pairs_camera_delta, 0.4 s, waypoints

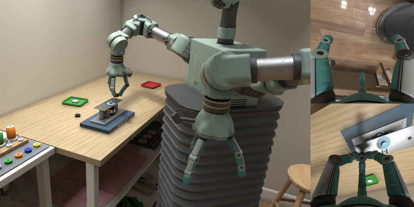R -184 -48 1333, -7 93 35, -96 4 -29, 19, tips 0 -18 146, 15 7 146, -15 8 145. L 129 153 694, -6 93 35, -29 -36 89, 142, tips 0 82 147, 71 -41 147, -71 -41 147. Base. Camera 555, 6 -93 -35

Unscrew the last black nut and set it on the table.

R: position x=-112 y=-14 z=+33 rotation rx=-1.6 ry=+23.3 rz=+8.9 grip=-15 thumb thumb_x=+0 thumb_y=+11 thumb_z=-5 index index_x=-12 index_y=-8 index_z=-7 middle middle_x=+10 middle_y=-9 middle_z=-6 | L: position x=+0 y=+0 z=+0 | base forward=+0 left=+0 turn_left=+0.0
